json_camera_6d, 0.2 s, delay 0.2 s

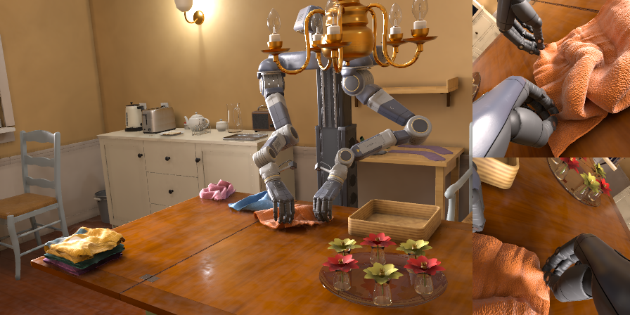R 177 218 1699, 7 98 19, 39 15 -91, 0, tips 17 49 121, 22 60 126, 4 56 124, -13 52 122, -28 53 109. L 321 222 1778, 3 99 16, 73 -13 67, 0, tips 14 -47 120, 20 -60 125, 4 -59 124, -13 -57 122, -28 -59 110. Base. Camera 1362, -7 -98 -19
{"right": {"position": [0.177, 0.218, 1.699], "rotation": [0.919, -0.137, 0.369, 0.388, 0.152, -0.909], "gripper": 0.000, "thumb": [0.017, 0.049, 0.121], "index": [0.022, 0.060, 0.126], "middle": [0.004, 0.056, 0.124], "ring": [-0.013, 0.052, 0.122], "little": [-0.028, 0.053, 0.109]}, "left": {"position": [0.321, 0.222, 1.778], "rotation": [-0.681, -0.098, 0.726, 0.732, -0.128, 0.669], "gripper": 0.000, "thumb": [0.014, -0.047, 0.120], "index": [0.020, -0.060, 0.125], "middle": [0.004, -0.059, 0.124], "ring": [-0.013, -0.057, 0.122], "little": [-0.028, -0.059, 0.110]}, "base": [0.000, 0.000, 0.000]}

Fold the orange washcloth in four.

{"right": {"position": [0.177, 0.218, 1.699], "rotation": [0.919, -0.137, 0.369, 0.388, 0.153, -0.909], "gripper": 0.000, "thumb": [0.022, 0.081, 0.098], "index": [0.019, 0.032, 0.113], "middle": [0.005, 0.046, 0.120], "ring": [-0.013, 0.052, 0.122], "little": [-0.028, 0.053, 0.109]}, "left": {"position": [0.322, 0.225, 1.779], "rotation": [-0.681, -0.097, 0.726, 0.732, -0.133, 0.668], "gripper": 0.000, "thumb": [0.022, -0.078, 0.101], "index": [0.020, -0.036, 0.114], "middle": [0.005, -0.048, 0.120], "ring": [-0.013, -0.054, 0.122], "little": [-0.028, -0.057, 0.110]}, "base": [0.000, 0.000, 0.000]}
